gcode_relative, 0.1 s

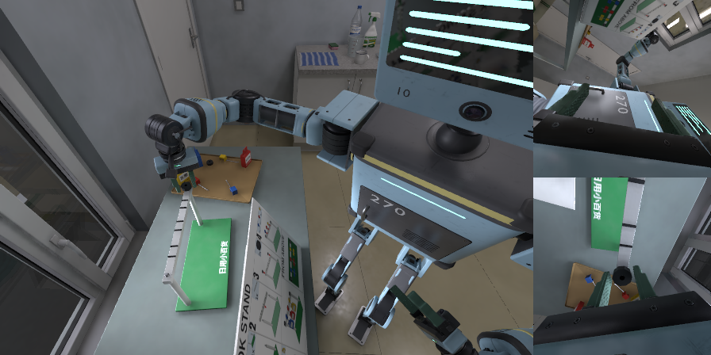R 413 -559 224, 0 -1 -100, 92 -39 0, 39. L 234 85 135, -12 -95 28, 42 21 89, 110. Base. Camera 614 -8 773, -51 -49 -71, -67 74 -3

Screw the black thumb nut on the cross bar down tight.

T1 G91 G1 X0.0 Y0.0 Z0.0 A0.0 B0.0 C12.8 S38.4
